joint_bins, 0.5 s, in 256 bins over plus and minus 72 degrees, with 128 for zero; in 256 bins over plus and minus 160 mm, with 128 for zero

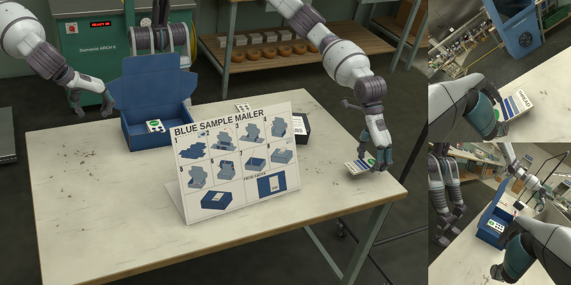R joints 58 78 -58 105 115 -67 -74, 506 -406 162, -6 0 -100, 2 100 0, 51, tips 21 23 153, 30 94 154, 6 94 154. L joints 65 38 -43 54 49 -49 9, 909 468 59, 1 0 -100, -100 -5 -1, 51, tips 22 -24 153, 30 -95 155, 6 -96 154. Torso joints 531. Base. Camera 1746 -535 1019, -71 34 -62, 37 93 8

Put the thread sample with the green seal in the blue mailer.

128 128 128 128 128 128 128 108 128 128 128 128 128 128 128 128 128 118 144 128 169 142 118 119 77 128 128 128 128 128 128 128 128 128 128 128 128 128
